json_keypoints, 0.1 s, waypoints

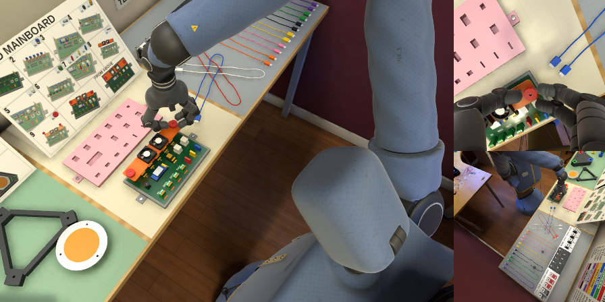R 625 40 807, -1 -1 -100, -21 -98 1, 23, tips 0 -24 158, 15 22 160, -15 21 160. Base. Camera 72 258 1618, 41 -31 -85, -57 -82 3
{"arm": {"points": [626.2, 40.7, 926.8, 629.9, 60.6, 806.6, 621.1, 18.9, 807.0], "thumb": [0.0, -23.5, 158.4], "index": [15.2, 21.7, 160.5], "middle": [-15.2, 21.3, 160.4]}, "base": [0.0, 0.0, 0.000]}

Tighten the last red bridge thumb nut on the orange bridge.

{"arm": {"points": [627.0, 40.2, 927.4, 617.4, 59.5, 807.4, 634.9, 20.1, 807.4], "thumb": [0.0, -23.4, 158.4], "index": [15.2, 20.3, 160.4], "middle": [-15.2, 21.0, 160.4]}, "base": [0.3, -0.7, -0.001]}
